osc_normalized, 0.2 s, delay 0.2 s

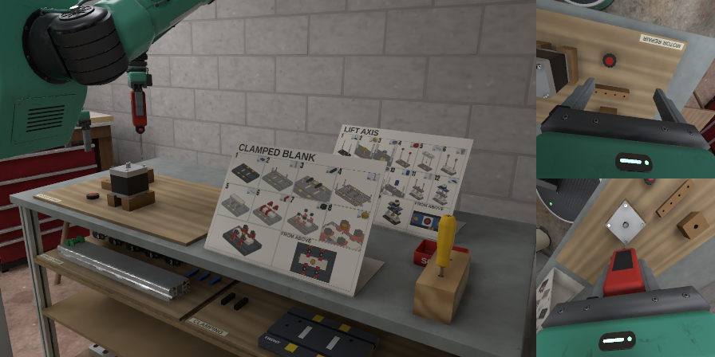R 554 49 321, -1 1 -100, 71 70 -1, 42. L 523 293 194, 1 1 -100, 17 99 1, 99. Base. Camera -552 -855 490, 89 37 -28, 38 -92 0

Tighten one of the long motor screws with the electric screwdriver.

[0.014, -0.008, -0.037, -0.003, 0.001, 0.021, 0.48, -0.013, -0.055, -0.116, 0.000, 0.000, 0.000, -0.16, 0.000, 0.000, 0.000]
